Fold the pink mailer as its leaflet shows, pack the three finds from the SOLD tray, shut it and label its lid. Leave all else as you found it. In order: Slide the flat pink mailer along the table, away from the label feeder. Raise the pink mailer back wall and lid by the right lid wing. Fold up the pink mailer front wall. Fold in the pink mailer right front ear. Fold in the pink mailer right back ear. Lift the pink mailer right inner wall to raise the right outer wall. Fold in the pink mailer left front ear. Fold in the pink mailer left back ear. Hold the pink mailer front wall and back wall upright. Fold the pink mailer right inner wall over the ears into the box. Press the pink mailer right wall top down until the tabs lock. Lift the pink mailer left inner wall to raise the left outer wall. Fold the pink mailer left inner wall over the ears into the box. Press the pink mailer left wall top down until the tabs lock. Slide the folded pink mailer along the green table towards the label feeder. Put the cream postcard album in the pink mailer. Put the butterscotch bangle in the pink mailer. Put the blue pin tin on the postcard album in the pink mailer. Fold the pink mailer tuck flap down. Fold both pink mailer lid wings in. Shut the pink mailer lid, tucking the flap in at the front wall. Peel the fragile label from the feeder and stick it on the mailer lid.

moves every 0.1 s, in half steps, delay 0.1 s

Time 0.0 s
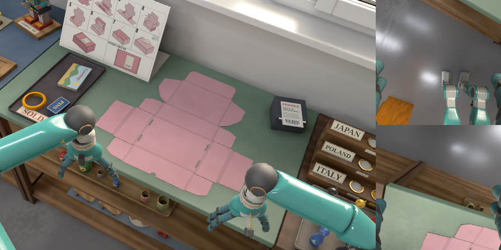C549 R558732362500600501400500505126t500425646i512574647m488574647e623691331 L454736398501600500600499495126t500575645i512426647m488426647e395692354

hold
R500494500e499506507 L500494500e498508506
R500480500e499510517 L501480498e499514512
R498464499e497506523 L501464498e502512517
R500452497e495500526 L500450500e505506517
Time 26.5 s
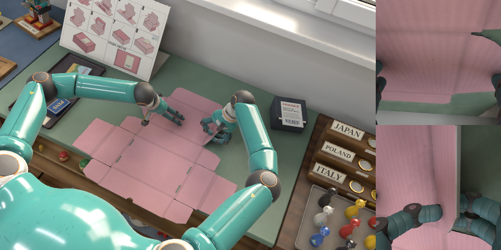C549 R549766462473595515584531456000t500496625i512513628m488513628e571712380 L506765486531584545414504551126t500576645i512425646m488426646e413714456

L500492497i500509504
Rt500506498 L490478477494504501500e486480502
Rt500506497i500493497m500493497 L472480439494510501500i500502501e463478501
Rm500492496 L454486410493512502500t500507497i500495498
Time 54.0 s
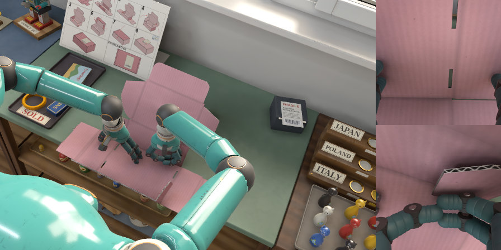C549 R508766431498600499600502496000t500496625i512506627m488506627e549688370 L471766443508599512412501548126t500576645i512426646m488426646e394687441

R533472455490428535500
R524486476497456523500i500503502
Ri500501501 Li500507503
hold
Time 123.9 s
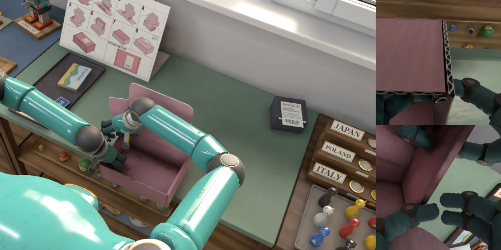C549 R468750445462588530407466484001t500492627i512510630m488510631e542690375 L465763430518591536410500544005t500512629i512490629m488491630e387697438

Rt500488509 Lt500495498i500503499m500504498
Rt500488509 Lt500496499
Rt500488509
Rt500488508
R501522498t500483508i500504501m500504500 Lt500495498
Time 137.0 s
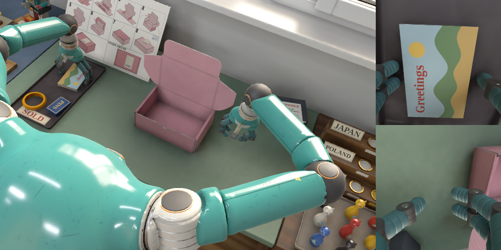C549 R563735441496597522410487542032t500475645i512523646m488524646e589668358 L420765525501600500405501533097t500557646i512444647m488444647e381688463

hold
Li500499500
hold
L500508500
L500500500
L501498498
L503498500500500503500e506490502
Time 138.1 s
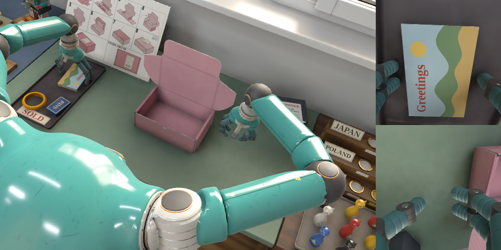C549 R563735441496597522410487542032t500475645i512523646m488524646e589668358 L420765525500600500405500533097t500558646i512443647m488443647e381687464

Lt500495500i500504500m500504500
hold
Li500505500m500504500
Lt500498500i500505500m500504500
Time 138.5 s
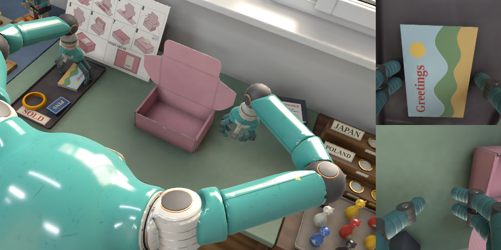C549 R563735441496597522410487542032t500475645i512523646m488524646e589668358 L420765525500600500405500533090t500554646i512447647m488447647e381687464

Li500505500m500504500
Lt500498500i500505500m500504500
Lt500497500i500505500m500505500
Lt500497500i500505500m500505500
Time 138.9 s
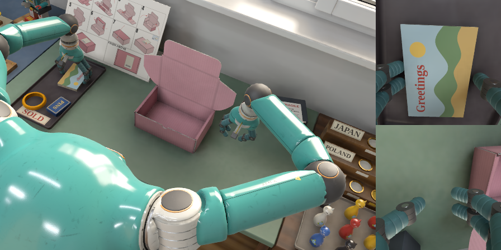C549 R563735441496597522410487542032t500475645i512523646m488524646e589668358 L420765525500600500405500533084t500552646i512452647m488451647e381687464

Lt500497500i500505500m500505500
Lt500497500i500505500m500505500
Lt500501500i500499500m500505500
Lt500497500i500502500m500502500
Lt500490500i500506500m500505500
Lt500483499i500512499m500510499
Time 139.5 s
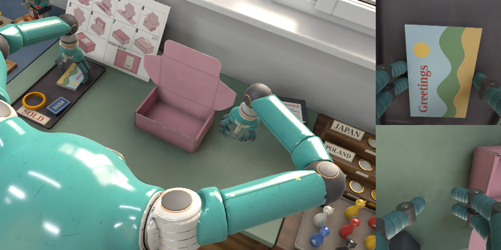C549 R563735441496597522410487542032t500475645i512523646m488524646e589668358 L420765525500600500405500533077t500550645i512456647m488456647e381687464

Lt500483499i500512499m500512499
Lt500482499i500514499m500514499
L500496500i500514499
L500486500
L502464501
L500438500
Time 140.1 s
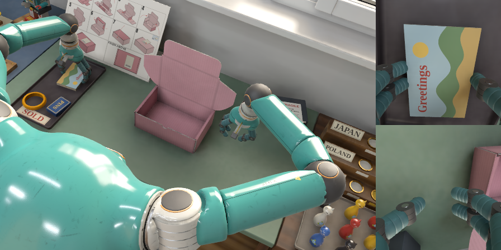C549 R563735441496598522410487542032t500475645i512523646m488524646e589668358 L420764525500600500405500533075t500548646i512456647m488456647e381686464

L500440500
L500470500
hold
hold
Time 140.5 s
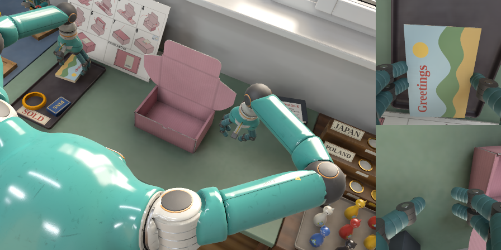C549 R563735441496597522410487542032t500475645i512523646m488524646e589668358 L420753525500600500405500533075t500548646i512456647m488456647e379681464

hold
L517468491
L533440480500502500500
L549438470
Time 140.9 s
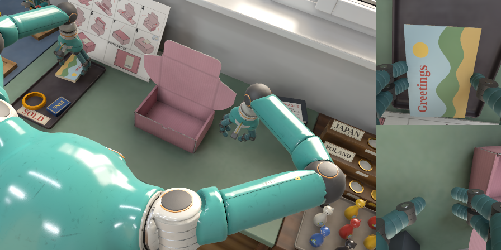C549 R563735441496598522410487542032t500475645i512523646m488524646e589668358 L421751524500600500405500533075t500548646i512456647m488456647e379681464

L561458462500504500500
L577476454500506500500e518486506
L589488445498506499500e527492511
L593496441497506500500e534500512
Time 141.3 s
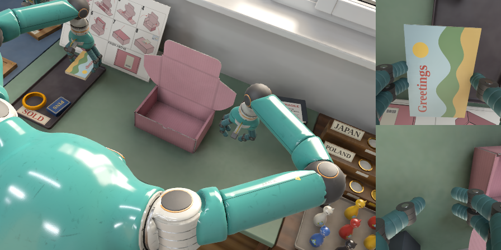C549 R563735441496597522410487542032t500475645i512523646m488524646e589668358 L434741516500600501407500536075t500548646i512456647m488456647e380676464

L594496439499506502500e541504512
L593492444500506500500e545502510
L591496442498506499500e553506511
L593498446e561508510
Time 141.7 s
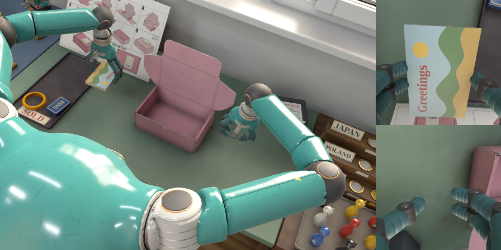C549 R563735441496597522410487542032t500475645i512523646m488524646e589669358 L457740501500600500409500540075t500548646i512456647m488456647e392676467

L598500450500504500500e571508507
L601500453e577508505
L600500454500502497500e583508502
L599500456500502497500e584506497
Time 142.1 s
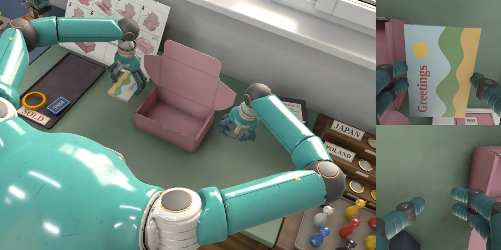C549 R563735441496597522410487542032t500475645i512523646m488524646e589668358 L475740491500600500409500542075t500548646i512456647m488456647e404678469

L599498456500502500500
L599502456500502500500
L602500455501504498500
L600500454
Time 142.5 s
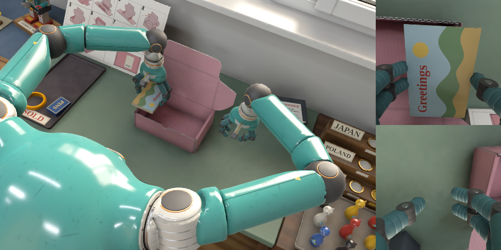C549 R563735441496598522410487542032t500475645i512523646m488524646e589668358 L500740480500600500410500544075t500548646i512456647m488456647e429680465

L595504458500502500500
L583522469
L565544482
L536560493
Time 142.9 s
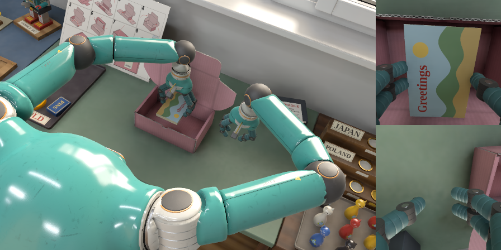C549 R563735441496598522410487542032t500475645i512523646m488524646e589668358 L517742472500600499411500545075t500548646i512456647m488456647e444681459

L512566497e518528484
L503570500e509530489
L503566500
L501554498
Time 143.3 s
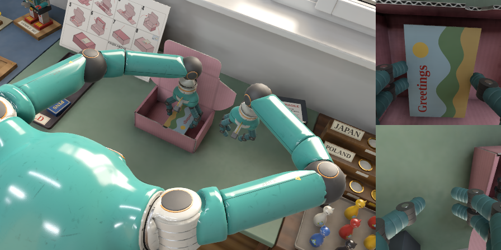C549 R563735441496598522410487542032t500475645i512523646m488524646e589669358 L522758471500600499411500545075t500548646i512456647m488456647e451690453

L500530500
L500518500
L499514502
hold
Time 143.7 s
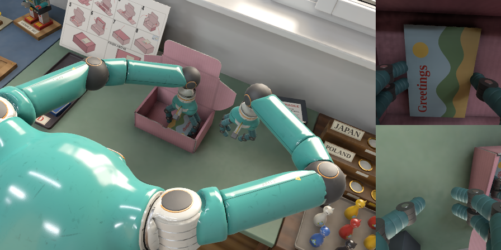C549 R563735441496597522410487542032t500475645i512523646m488524646e589668358 L523765471500600499411500545075t500548646i512456647m488456647e452692452

hold
L500504500t500487499i500511499m500510499
Lt500496500i500504500m500504500
Lt500501500i500499500m500499500
Lt500502500i500498500m500498500
Lt500503500i500496500m500496500
Lt500504500i500495500m500495500
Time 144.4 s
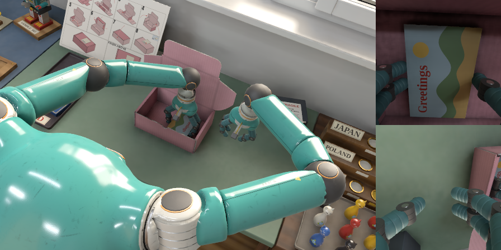C549 R563735441496598522410487542032t500475645i512523646m488524646e589669358 L523765471500600500411500545079t500551645i512455647m488455646e452693452

Lt500504500i500492500m500492500
Lt500502500i500492500m500491500
Li500492500m500491500
hold
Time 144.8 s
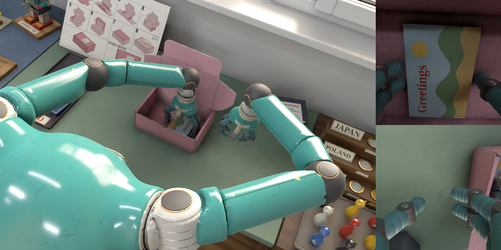C549 R563735441496597522410487542032t500475645i512523646m488524646e589669358 L523765471500600500411501545089t500554645i512448647m488449647e451693452

L500498500
L500476500
L500446500i500501500m500501500
L496416502i500503500m500503500
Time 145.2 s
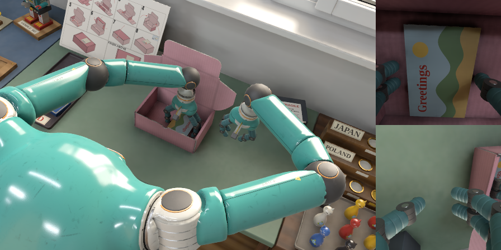C549 R563735441496598522410487542032t500475645i512523646m488524646e589669358 L523764471500600499411501545093t500554645i512444647m488444647e451692452

L490402503
L464410507e456448534
L434428512e427456544
L412456525i500501500m500501500e410474543
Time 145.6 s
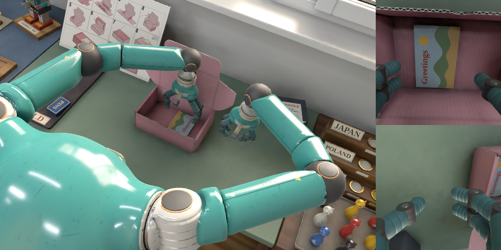C549 R563735441496597522410487542032t500475645i512523646m488524646e589668358 L519745472500600500411500545090t500554645i512447647m488447647e445682458

L402482534e403490536
L399492540e404494528
L399498540e404496521
L398498542e406494515
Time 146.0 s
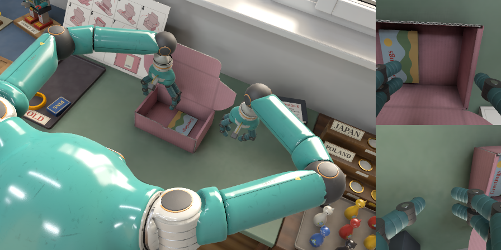C549 R563735441496597522410487542032t500475645i512523646m488524646e589668358 L499738479501600500411500545090t500554645i512447647m488447646e425678466

L398496542
L400496543
L399496540499498502500t500504500i500496500m500496500
L398498529499482502500t500505500i500495500m500495500
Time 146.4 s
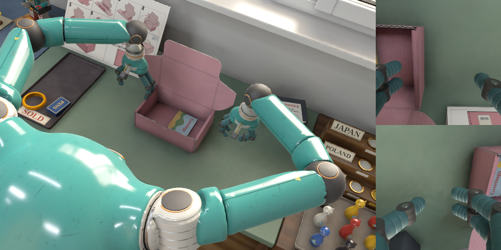C549 R563735441496597522410487542032t500475645i512523646m488524646e589669358 L477737488501600500411501545090t500554645i512447647m488447646e404677469

L398502516500466500500t500504500m500496500
L397504505502452501500e409484479
L397504498502442501500e411478473
L397502495500438500500
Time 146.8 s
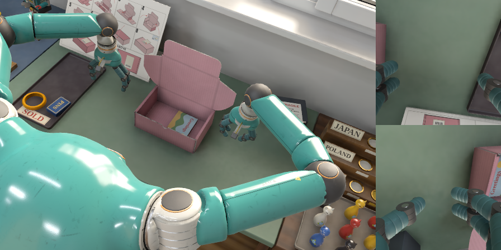C549 R563735441496597522410487542032t500475645i512523646m488524646e589668358 L451737493500600501402500518098t500558645i512443647m488443647e379673464

L397504492497438500500
L395504494499436502500
L397504495500436500500
L397502495500438500500
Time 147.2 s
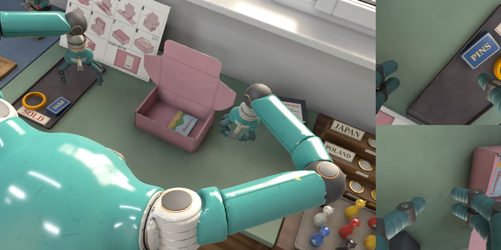C549 R563735441496597522410487542032t500475645i512523646m488524646e589668358 L429738492500600500404500471098t500558645i512443647m488443647e361669455

L395504494500438500500
L397504495500438500500
L397504495499438502500
L395504494499438502500
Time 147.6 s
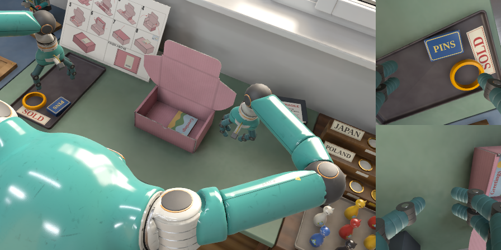C549 R563735441496597522410487542032t500475645i512523646m488524646e589668358 L409739491501600500424501435098t500558645i512443647m488443647e351664446

L404504496500442500500
L441502497500464500500
L478500498
hold
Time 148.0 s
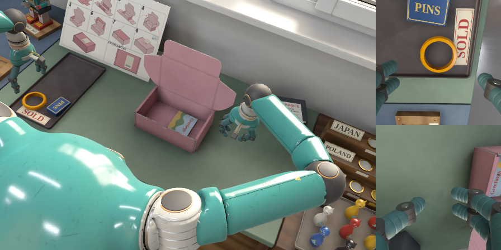C549 R563735441496597522410487542032t500475645i512523646m488524646e589668358 L390740490501600500456500410098t500558645i512443647m488443647e343657436

hold
L504538501i500501500
L506576499
L507592498
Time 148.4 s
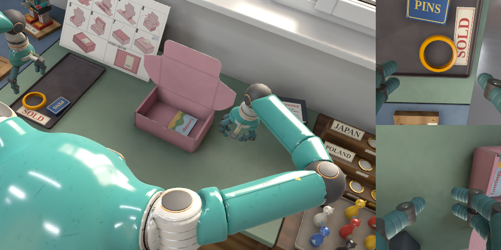C549 R563735441496597522410487542032t500475645i512523646m488524646e589668358 L390743490500600500455500410098t500558645i512443647m488443647e344658437

L506586499e515534522
L503564500
L503540500
L500526500
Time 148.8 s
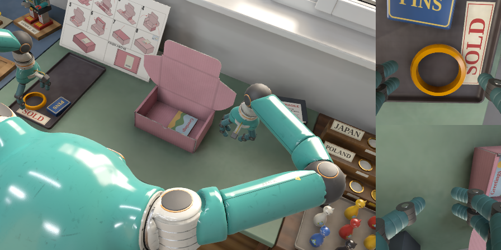C549 R563735441496597522410487542032t500475645i512523646m488524646e589668358 L391761490500600500455500411098t500558645i512443647m488443647e347667443

L500518500
L498514499
L498514499
L500510500
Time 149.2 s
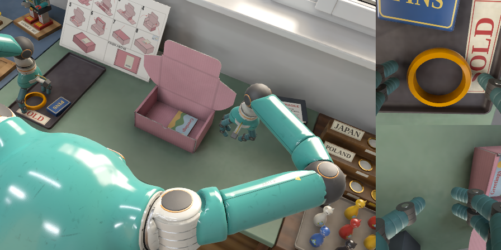C549 R563735441496597522410487542032t500475645i512523646m488524646e589668358 L391765490500600500455500411098t500558645i512443647m488443647e347668443

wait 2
Li500499500
Lt500499500
L500500500
L500496500
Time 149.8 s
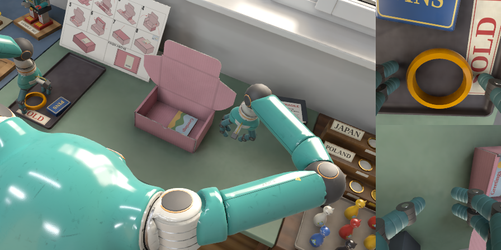C549 R563735441496597522410487542032t500475645i512523646m488524646e589669358 L391766490501600501455501411098t500558645i512444646m488443646e347668443

hold
hold
hold
hold
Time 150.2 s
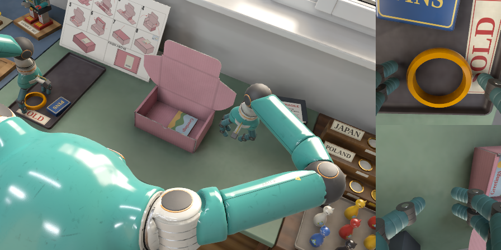C549 R563735441496597522410487542032t500475645i512523646m488524646e589668358 L391765490500600500455500411098t500558645i512443646m488443646e347668443

Lt500495500i500506500m500505500
hold
Lm500505500
Lt500498500i500506500m500505500
Li500506500m500505500
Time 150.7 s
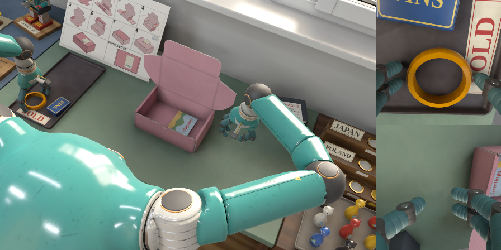C549 R563735441496597522410487542032t500475645i512523646m488524646e589668358 L391765490500600500455500411087t500553645i512449646m488448646e347668443

Lt500498500i500506500m500505500
Lt500497500i500506500m500505500
Lt500496500i500505500m500505500
Lt500496500i500505500m500505500
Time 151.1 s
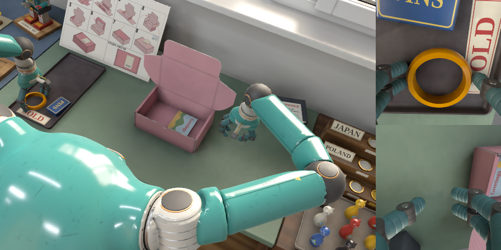C549 R563735441496597522410487542032t500475645i512523646m488524646e589668358 L391765490500600500455500411080t500551645i512456646m488453646e347668443

Lt500496500i500505500m500505500
Lt500501500i500505500m500501500
Lt500497500i500502500m500502500
Lt500490500i500506500m500507500
Lt500483499i500510499m500511499
Lt500483499i500512499m500512499
Lt500482499i500514499m500514499
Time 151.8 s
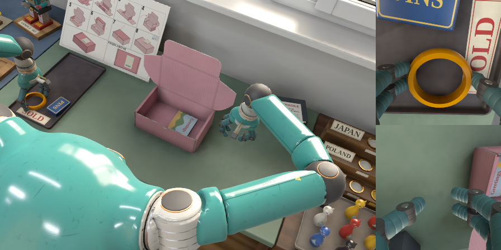C549 R563735441496597522410487542032t500475645i512523646m488524646e589668358 L391765490500600500455500411072t500547645i512459646m488457646e347668443

L500494500
L500486500
L500466500m500514499
L500440500
L500440500
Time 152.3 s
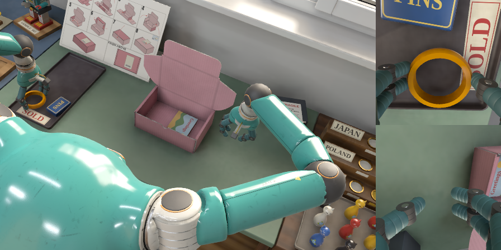C549 R563735441496598522410487542032t500475645i512523646m488524646e589669358 L391761490500600500455500411072t500547645i512460647m488457646e347666442

L501470498
L500494500
hold
hold
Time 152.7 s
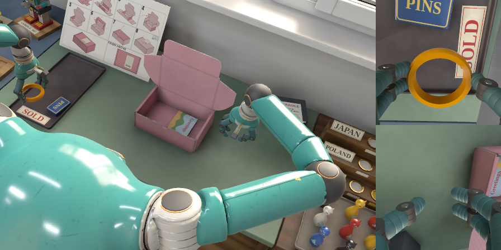C549 R563735441496597522410487542032t500475645i512523646m488524646e589668358 L391754490500600500455500411072t500547645i512460647m488457647e345663440

L522470497
L545442495
L563442491
L576458488
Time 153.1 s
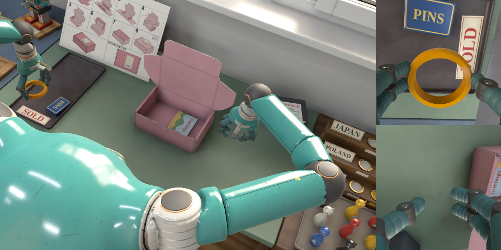C549 R563735441496597522410487542032t500475645i512523646m488524646e589668358 L397746489500600500455500411072t500547645i512460647m488457647e347662441

L591476485
L603490482e544524548
L609496482e557524553
L610496480
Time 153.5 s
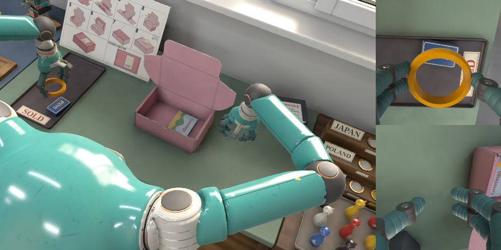C549 R563735441496598522410487542032t500475645i512523646m488524646e589669358 L418741485500600500455500411072t500547645i512460647m488457647e356667451

L610494480
L606502479
L606496482
L608496483
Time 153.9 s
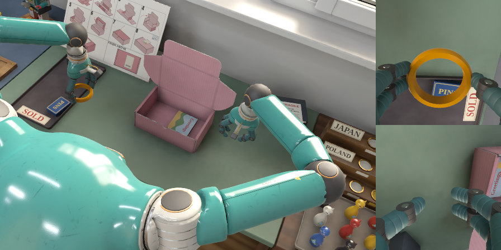C549 R563735441496598522410487542032t500475645i512523646m488524646e589668358 L439741481500600500455500411072t500547645i512460647m488457647e368672459

L609498492e595518537
L609500504e600514531
L608502512501502498500e602516522
L608500514e604512513
